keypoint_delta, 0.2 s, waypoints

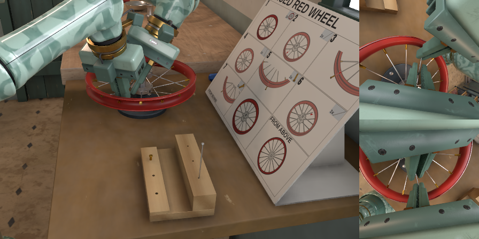R -107 331 667, 11 94 33, 95 0 -31, 3. L -95 327 702, -47 83 -30, -88 -43 19, 10. Base. Camera 406, 2 50 87, 100 -3 0

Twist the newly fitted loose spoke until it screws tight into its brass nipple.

R500500499504501497496501500 L523514495466469505443470513 B500500500
